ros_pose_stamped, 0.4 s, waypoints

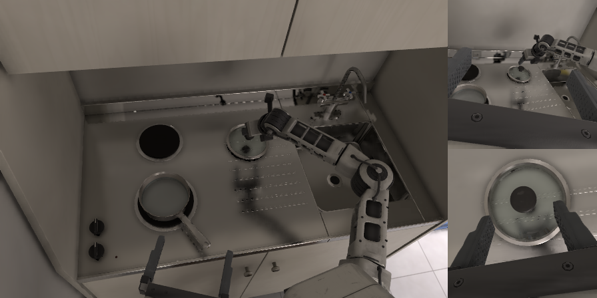R 505 -608 119, 40 -33 -86, -64 -77 0, 69. L 364 -69 445, 40 -91 -10, -92 -40 0, 110. Camera 258 87 1039, 26 -51 -82, -82 -56 9
right_pose: {position: {x: 0.5050, y: -0.6080, z: 0.1185}, orientation: {x: 0.906, y: -0.329, z: 0.252, w: 0.091}}
right_gripper: {position: 0.0690}
left_pose: {position: {x: 0.3642, y: -0.0690, z: 0.4449}, orientation: {x: 0.618, y: -0.407, z: 0.563, w: 0.368}}
left_gripper: {position: 0.1100}

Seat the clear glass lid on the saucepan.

right_pose: {position: {x: 0.5063, y: -0.6086, z: 0.1145}, orientation: {x: 0.905, y: -0.329, z: 0.252, w: 0.092}}
right_gripper: {position: 0.0709}
left_pose: {position: {x: 0.3641, y: -0.0688, z: 0.4449}, orientation: {x: 0.618, y: -0.407, z: 0.563, w: 0.369}}
